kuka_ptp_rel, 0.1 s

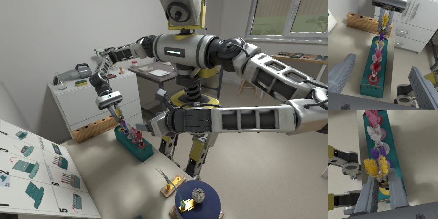R joints 63 65 -82 119 -77 50 -50, 357 -127 912, -1 66 -75, 100 1 0, 15. L joints 45 70 -58 122 -51 46 -67, 349 106 1001, 1 -91 -42, -100 -2 0, 80. Torso joints 428. Base. Camera 601 463 1294, -58 -64 -50, -72 69 -4

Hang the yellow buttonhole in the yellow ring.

R: PTP_REL {A1 -1.39, A2 -0.69, A3 -0.51, A4 -1.33, A5 -0.52, A6 -1.09, A7 -1.29}
R: GRIP(12.2)
